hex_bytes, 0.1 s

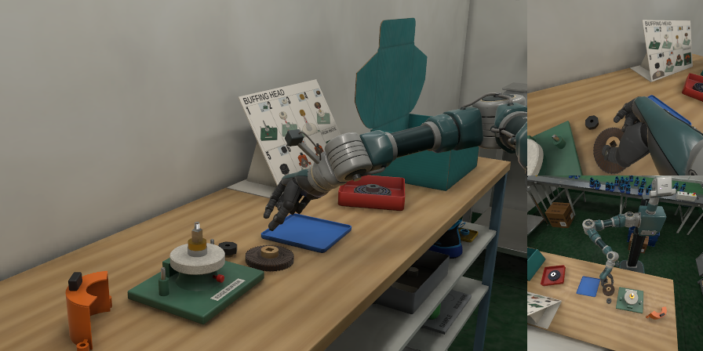R 20 442 1141, -56 83 -9, -16 0 99, 29, tips 15 16 124, 15 77 125, 7 43 74, -10 40 66, -21 39 59. Base. Camera 538, 0 29 96, 100 -1 0

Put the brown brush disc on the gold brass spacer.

7AD803867800800800B0D800800800800800800800800800800800800800800800800800800
